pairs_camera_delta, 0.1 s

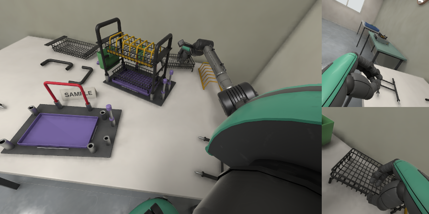R 116 -276 818, -29 49 82, -9 -87 49, 21, tips 15 29 125, 24 65 126, 7 65 125, -10 40 66, -21 39 60. L -530 79 172, -23 -44 87, 95 10 31, 0, tips 16 -45 121, 24 -54 125, 6 -52 124, -9 -40 58, -21 -37 54. Base. Head -40 40. Camera 482, 12 -66 -74

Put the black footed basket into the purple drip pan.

R: position x=-2 y=+9 z=+10 rotation rx=+0.1 ry=+0.1 rz=+0.0 thumb thumb_x=+0 thumb_y=+0 thumb_z=+0 index index_x=+0 index_y=-1 index_z=+0 middle middle_x=+0 middle_y=+0 middle_z=+0 ring ring_x=+0 ring_y=+0 ring_z=+0 little little_x=+0 little_y=+0 little_z=-1 | L: thumb thumb_x=+0 thumb_y=-3 thumb_z=-1 index index_x=+0 index_y=+1 index_z=+0 middle middle_x=+0 middle_y=+2 middle_z=-1 ring ring_x=+0 ring_y=+0 ring_z=+0 little little_x=+0 little_y=+0 little_z=+0 | base forward=+0 left=+0 turn_left=+0.0
